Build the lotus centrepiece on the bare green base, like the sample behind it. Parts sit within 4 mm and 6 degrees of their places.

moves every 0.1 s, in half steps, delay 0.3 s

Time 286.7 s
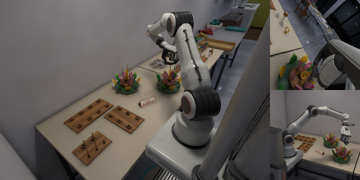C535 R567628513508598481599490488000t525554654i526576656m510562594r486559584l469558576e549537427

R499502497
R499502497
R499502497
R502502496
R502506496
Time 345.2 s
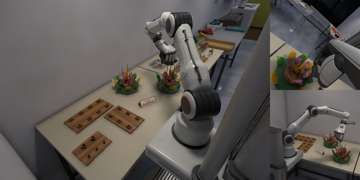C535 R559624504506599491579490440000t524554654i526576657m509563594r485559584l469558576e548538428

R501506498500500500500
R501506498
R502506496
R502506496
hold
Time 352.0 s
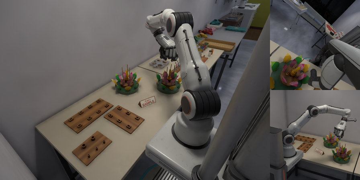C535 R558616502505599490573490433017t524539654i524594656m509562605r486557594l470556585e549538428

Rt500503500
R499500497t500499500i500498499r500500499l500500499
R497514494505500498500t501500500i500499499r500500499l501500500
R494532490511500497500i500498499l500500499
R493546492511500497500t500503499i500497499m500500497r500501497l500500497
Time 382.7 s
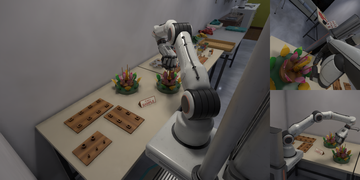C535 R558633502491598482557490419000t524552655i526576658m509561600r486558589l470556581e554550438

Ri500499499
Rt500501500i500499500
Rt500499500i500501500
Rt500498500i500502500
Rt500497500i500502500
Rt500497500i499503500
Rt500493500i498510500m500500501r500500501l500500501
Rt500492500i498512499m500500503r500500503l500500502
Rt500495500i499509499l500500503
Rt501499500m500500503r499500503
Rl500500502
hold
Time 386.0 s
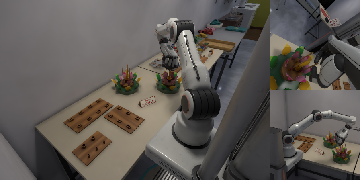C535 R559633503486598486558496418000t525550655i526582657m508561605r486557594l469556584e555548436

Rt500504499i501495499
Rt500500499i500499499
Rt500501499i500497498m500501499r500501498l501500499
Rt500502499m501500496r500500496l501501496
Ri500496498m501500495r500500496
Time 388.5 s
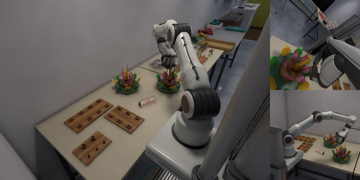C535 R558631504491598482558491419000t524553655i526575657m509563594r486559584l469557576e553551438

R502496496500482500500
R499496497501484498500
R500498496501488498500
R502498496499492497500
R503496495497496496500
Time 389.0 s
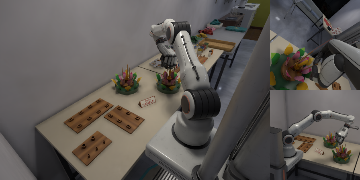C535 R558631504493598481569491429000t524553655i526575657m509563594r486559584l469557576e552549437

R503498495497498496500
R503500495497500496500t501503498r500500499
R503500495497500496500
R502500496496500498500
R502502496
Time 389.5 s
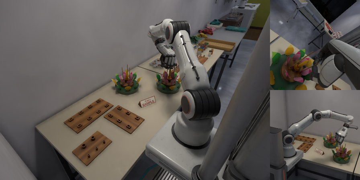C535 R558631503497598479573488433000t524553654i526575657m509563594r486559584l469557576e550548436

hold
R500502496
hold
R499500497
R501500498
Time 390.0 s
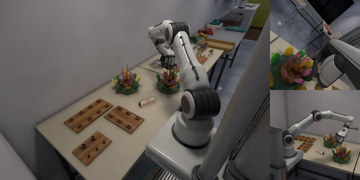C535 R559632503498597477573485433000t525554654i526576657m509563594r486559584l469557576e550550437

hold
hold
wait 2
R500498496503500499500
R498498495
R498496495501500498500
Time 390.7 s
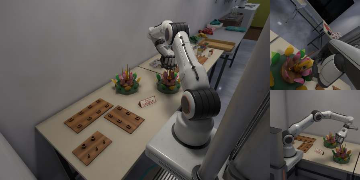C535 R559633503498597477573486433000t525554654i526576657m509563594r486559584l469557576e550550437

hold
R499500497
hold
hold
hold
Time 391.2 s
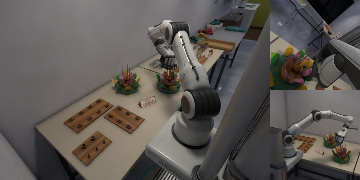C535 R558633502499598478573486433000t525554654i526576657m509563594r486559584l469557576e550549436

R502500496
hold
R499498497
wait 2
R502498496
hold
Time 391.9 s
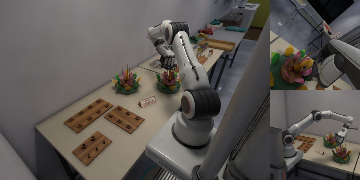C535 R558633502499598478573485433000t525554654i526576657m509563594r486559584l469557576e550549437

hold
Rt500502500
Rt500501500i500499500
Rt500499500i500501500
Rt500499500i500502500
Rt500498500i500502500
Rt500497500i499503500
Rt500494500i499507500m500500502r500499502l500500501
Rt500492500i499510499m500500503r500498504l501498503
Rt500495501i499508500m499502505r500497505l501499506
Rm499502505r500498505l501499506
Rm500500503r500500503
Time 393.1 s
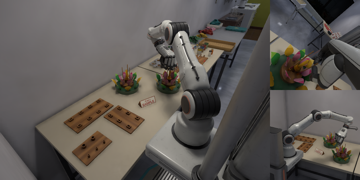C535 R558633502499598478573485433000t525550654i526580657m509563594r486559584l469557576e550549437

Rm500500503r500500503l500500503
Rm500500503r500500503
Rm500500503r500500503
hold
Rm500499502
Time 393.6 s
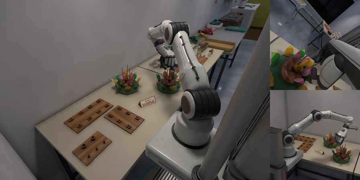C535 R558633502499598478573485433010t524545655i525588657m509564602r486556593l469556584e550549437

hold
Rm500499502
hold
R499494497
R499484497
R501472498
R502462496
R502456492
R503450472
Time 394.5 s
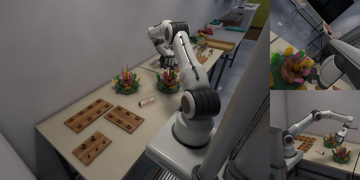C535 R558632502499598478572485433009t524545655i525588657m509562605r486556594l470556585e550549436

R506446446t500498500i500502500
R507446427t499492500i499508500
R506448420t498486502i498513500
R506454424t496484510i497516510
R506462433t496489509
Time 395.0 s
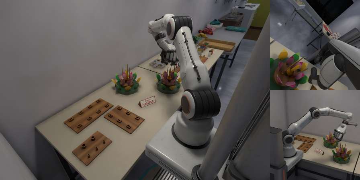C535 R559620497499598479573486433009t525545655i525589657m509562605r486556594l470556585e551540430

R506472449t497495507
R505480464
R502490479t500499502i500500501
Rt500499501
Rt502498501
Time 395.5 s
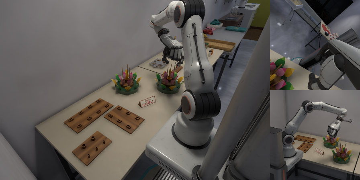C535 R561609480499598480573487433036t520527664i522607667m509562605r486556594l470556585e553524414

hold
hold
hold
hold
hold
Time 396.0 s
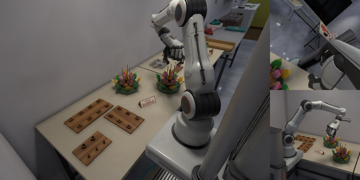C535 R561608477499598478573486433038t521525666i522607668m509562605r486556594l470556585e553523412

hold
hold
hold
hold
hold
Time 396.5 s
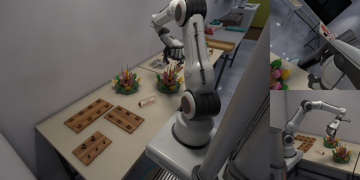C535 R561608477499598478573485433038t522525666i522607668m509562605r486556594l470556585e553523412

hold
hold
hold
hold
hold
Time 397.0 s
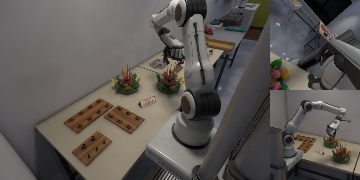C535 R561608477499598478573485433038t522525666i522607668m509562605r486556594l470556585e553523412

done
